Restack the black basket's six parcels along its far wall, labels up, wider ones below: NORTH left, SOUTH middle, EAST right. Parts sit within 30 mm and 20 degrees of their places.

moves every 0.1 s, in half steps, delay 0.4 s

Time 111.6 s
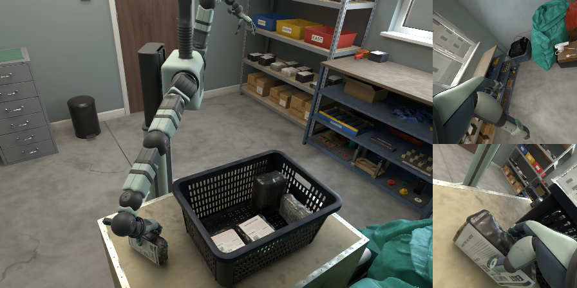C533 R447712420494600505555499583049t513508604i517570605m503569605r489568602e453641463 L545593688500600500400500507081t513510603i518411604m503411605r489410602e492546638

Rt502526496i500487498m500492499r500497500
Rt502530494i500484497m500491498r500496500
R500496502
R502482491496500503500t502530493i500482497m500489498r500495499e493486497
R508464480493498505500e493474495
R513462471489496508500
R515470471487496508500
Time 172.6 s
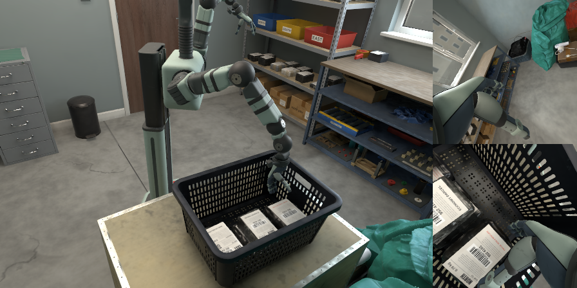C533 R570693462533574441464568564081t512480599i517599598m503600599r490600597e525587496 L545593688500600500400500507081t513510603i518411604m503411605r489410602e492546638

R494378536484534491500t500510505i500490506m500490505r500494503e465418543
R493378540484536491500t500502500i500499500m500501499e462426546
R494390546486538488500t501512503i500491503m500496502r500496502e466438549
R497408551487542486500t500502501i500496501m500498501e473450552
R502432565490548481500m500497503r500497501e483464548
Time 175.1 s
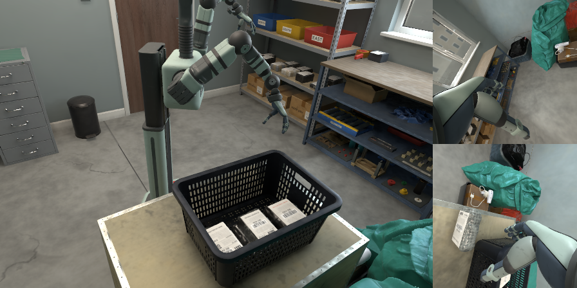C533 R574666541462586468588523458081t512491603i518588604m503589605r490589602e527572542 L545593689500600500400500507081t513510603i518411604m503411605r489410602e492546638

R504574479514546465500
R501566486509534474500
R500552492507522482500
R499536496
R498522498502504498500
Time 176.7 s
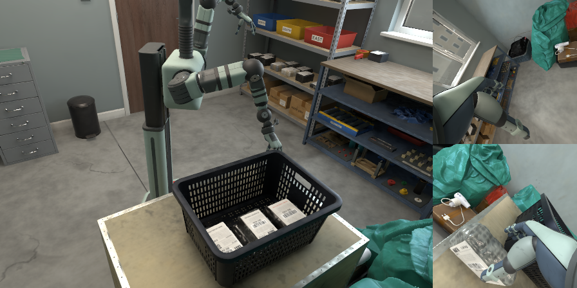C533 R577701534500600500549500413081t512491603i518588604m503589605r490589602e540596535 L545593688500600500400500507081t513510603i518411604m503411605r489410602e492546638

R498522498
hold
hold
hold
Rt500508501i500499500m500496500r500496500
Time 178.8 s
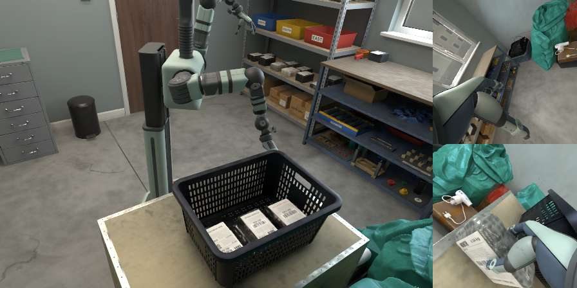C533 R577711534501600499549499413059t513507605i517581607m503576605r490576602e542605538 L545593689500600500400500507081t513510603i518411604m503411605r489410602e492546638

R487372505541534488500e443412403
R485370507546536487500e432424399
R487370507548536487500e423434403
R486372503546536487500e418446412
R485380497543538488500e422464419
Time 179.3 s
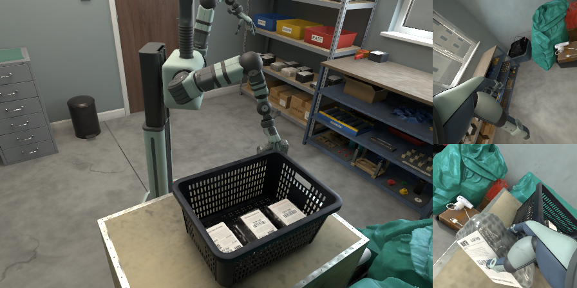C533 R576690535507598517537513408057t513508605i517579607m503577605r489576602e536587526 L545593688500600500400500507081t513510603i518411604m503411605r489410602e492546638

R488398478537540491500
R491418453529540494500
R494442424522542500500
R495462397515542505500
R498476380512544508500
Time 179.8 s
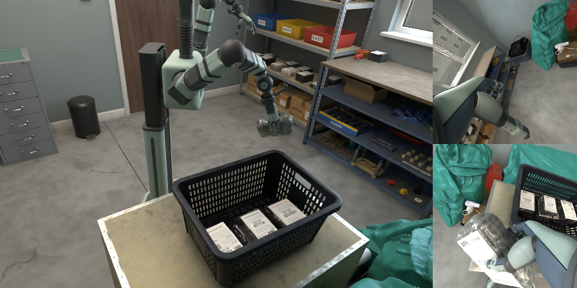C533 R573655538531581550508550414057t513508605i518579607m503577605r489576602e516571501 L545593688500600500400500507081t513510603i518411604m503411605r489410602e492546638

R498480372510544508500t500529494m501491500r501495500
R498482372508544509500
R496482372508544511500
R497488374508544511500e493504493
R496496379508540509500e499506496
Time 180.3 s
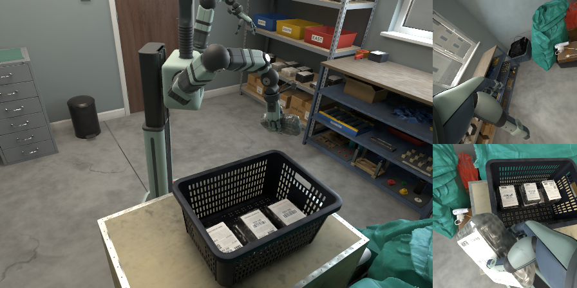C533 R573644517547573549479563425057t513508605i518579607m503577605r489577602e502571486 L545593688500600500400500507081t513510603i518411604m503411605r489410602e492546638

R495512387509534504500e504518487
R494536393510526500500e503532473
R491560400511518496500
R489580407513510493500i500492501r500494501
R486592415515506491500
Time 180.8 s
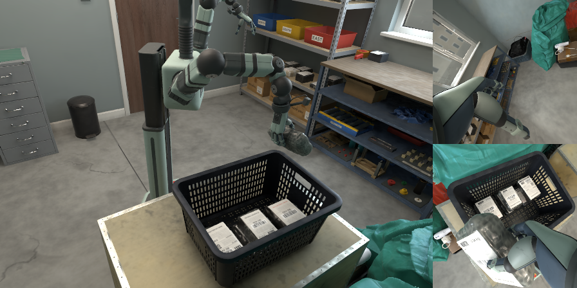C533 R573641481557575534445565447057t512508605i518579607m503577605r490577602e498573481 L545593688500600500400500507081t513510603i518411604m503411605r489410602e492546638

R485596421514504489500
R487596431516504487500
R489594443515502483500
R493586461515502481500
R494570481512500479500
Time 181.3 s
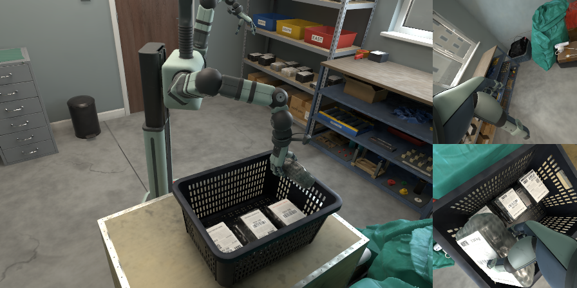C533 R572661456564568535443573463057t512508605i518579606m504577605r490577602e497586471 L545593688500600500400500507081t513510603i518411604m503411605r489410602e492546638

R497550496511500482500
R499530504508500486500
R499514504
R499502504501500496500
R498496502
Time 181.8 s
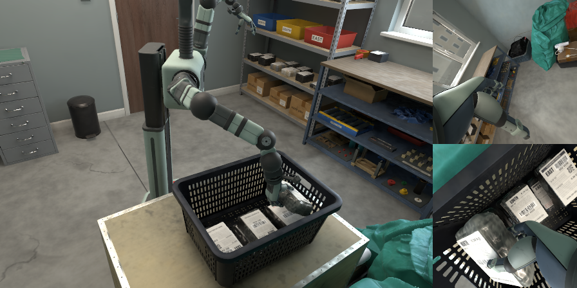C533 R570682445573555541452584473057t512508605i518579606m504577605r490577602e494603464 L545593688500600500400500507081t513510603i518411604m503411605r489410602e492546638

hold
hold
hold
hold
R497494507
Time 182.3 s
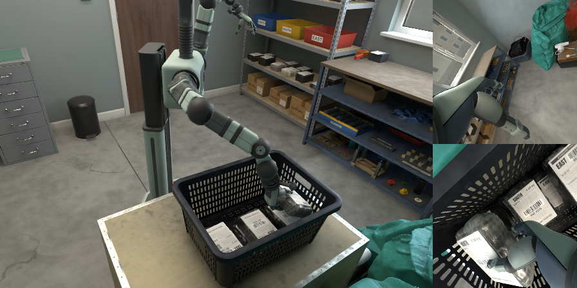C533 R571686445576548543458588476057t512508605i518579606m504577605r490577602e491607462 L545593688500600500400500507081t513510603i518411604m503411605r489410602e492546638

hold
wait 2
R505518507503498493500
R510536512506496489500
R506540511506496491500
R503528507503498493500t502529494m499490499r500495500
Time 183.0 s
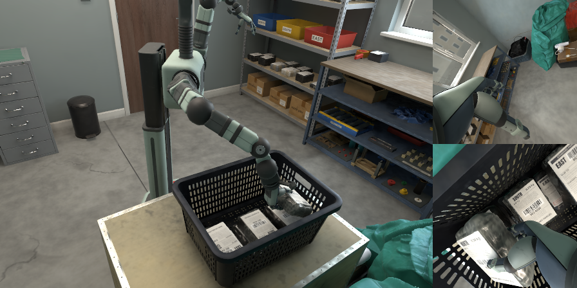C533 R571686446576548543458588476057t512508605i518579606m504577605r490577602e491607462 L545593688500600500400500507081t513510603i518411604m503411605r489410602e492546638

R499514506
R497502505
hold
hold
hold
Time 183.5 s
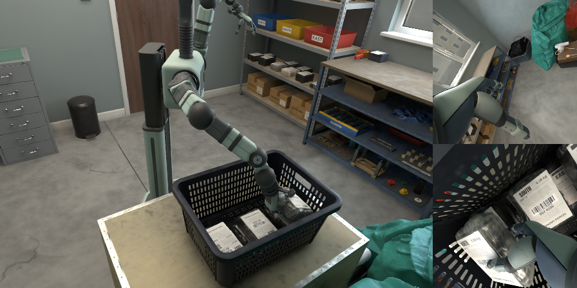C533 R572693447578543546463590479057t512508605i518579606m504578605r490577602e492611462 L545593688500600500400500507081t513510603i518411604m503411605r489410602e492546638

hold
R500500502500500502500t501515499i500496501m500495500r500497500
R503502504499500504500t500501500i500500501m500500501r500500501
R510504508496500509500t500499500i500501500m500501500r500501500
R514504512493500516500
R512504512489500518500t500502500i500499500m500502499r500502500
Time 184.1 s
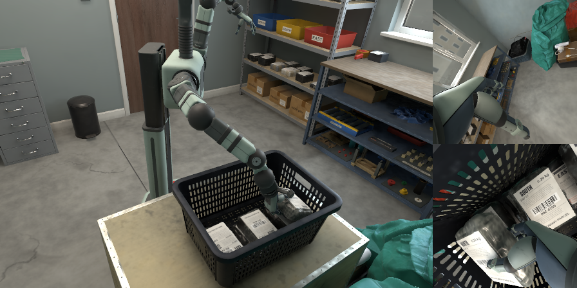C533 R572694447578542546464591478057t512508605i518579606m503577605r490577602e492612462 L545593688500600500400500507081t513510603i518411604m503411605r489410602e492546638

R505502507489500518500t500502500i500500501m500502500r500502500
R494504499489500516500t501499500i500504499m500505500r500505500
R482504493491500516500t501494499i500509496m500508500r500508500
R475506488491502516500t501489499i500513493m500510499r500510499
R477502486490502514500t501486498i500519489m500511498r500511497
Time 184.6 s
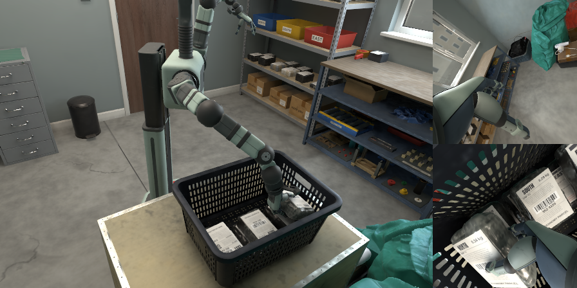C533 R575696449573553544455585473065t512503604i518583606m503579605r490579603e499610464 L545593688500600500400500507081t513510603i518411604m503411605r489410602e492546638

R481496485492502512500t500489497i500516488m501511496r500511495
R488492488494502509500
R497492494i500502497r500503499
R511492504i500499501m500501499r500499501
R518494511t500501500i500497503m500499501r500497501
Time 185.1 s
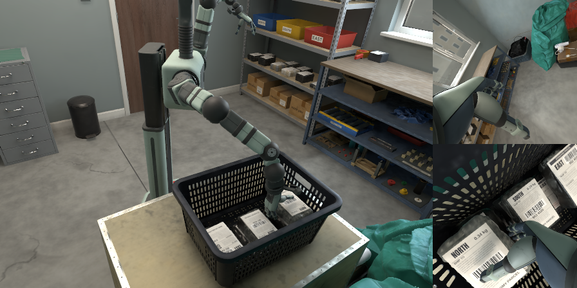C533 R570697446565565538444576467081t513488603i518599600m503592604r490592601e504608467 L545593688500600500400500507081t513510603i518411604m503411605r489410602e492546638

R521496514i500497503m500497502r500497501
R516498511i500497502r500498501
R510498508i500497502m500497501
Ri500497502
R501496504i500497502
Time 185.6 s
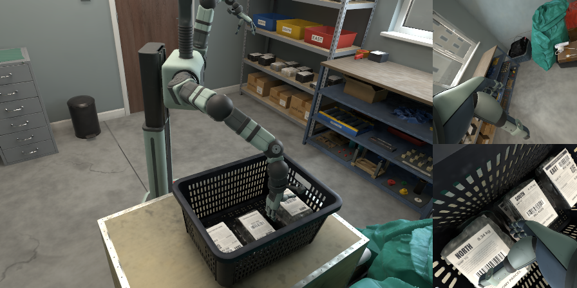C533 R572696445564568536441573466081t513485601i518603596m504597601r490596599e507607469 L545593688500600500400500507081t513510603i518411604m503411605r489410602e492546638

Ri500497502m500498501
Ri500497502m500497501
Ri500497502
Ri500497502
Ri500497501m499498500
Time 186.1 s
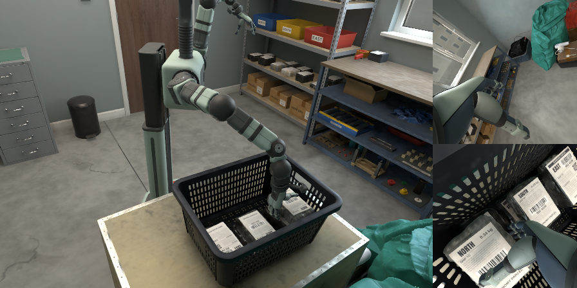C533 R574696447563568536441573466081t513486601i518598599m504595603r490594600e509607470 L545593688500600500400500507081t513510603i518411604m503411605r489410602e492546638

R498494500
R491468498
R482438493
R471418499495502497500
R463412509489502494500m501501500
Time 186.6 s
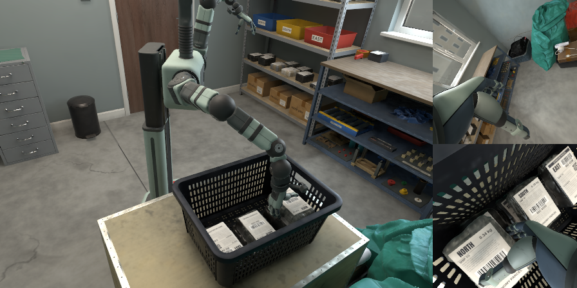C533 R574696447564568536441573466081t513486601i517594602m503594603r490594600e509607470 L545593688500600500400500507081t513510603i518411604m503411605r489410602e492546638

R450418515486502490500
R438428518486502492500
R428436516
R425438510500500502500
R434438504509498506500
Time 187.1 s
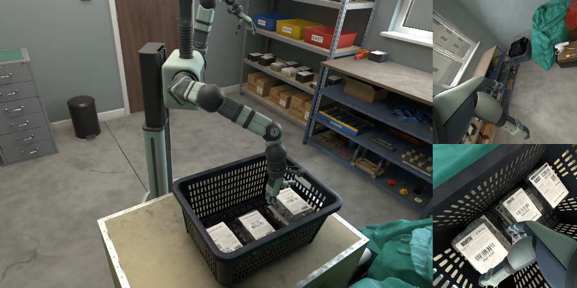C533 R569679447566568533443573463081t513486601i517593602m503593603r490594600e499598467 L545593688500600500400500507081t513510603i518411604m503411605r489410602e492546638

R449436499514498508500
R467448496512500508500e493484505
R477464498509500506500e501490504
R488482500
hold
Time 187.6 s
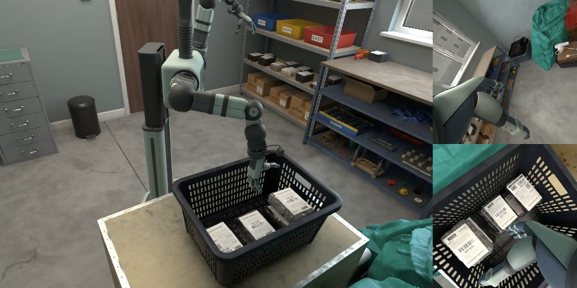C533 R553665450567568532444573462081t513486601i517593602m504593603r490594600e477596462 L544593688500600500400500507081t513510603i518411604m503411605r489410602e492546638

hold
R498498502
hold
hold
hold
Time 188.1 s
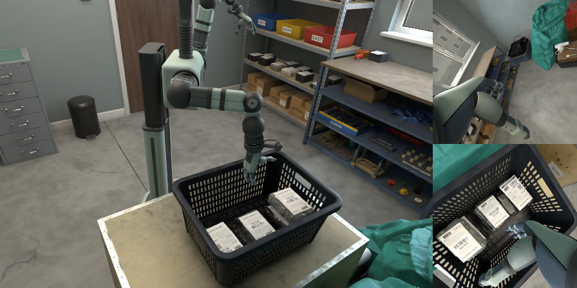C533 R548658449564568536441573467081t513486601i517593602m504593603r490594600e476593462 L545593688500600500400500507081t513510603i518411604m503411605r489410602e492546638

hold
hold
hold
hold
hold
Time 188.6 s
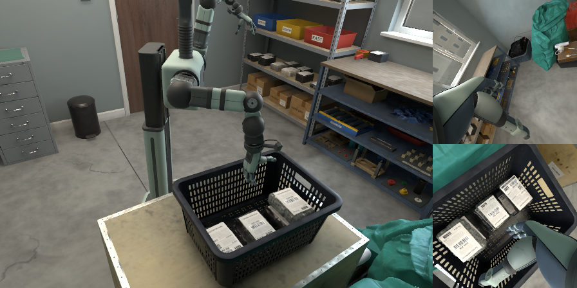C533 R548658449564568536441573467081t513486601i517593602m504593603r490594600e476593462 L545593688500600500400500507081t513510603i518411604m503411605r489410602e492546638

done
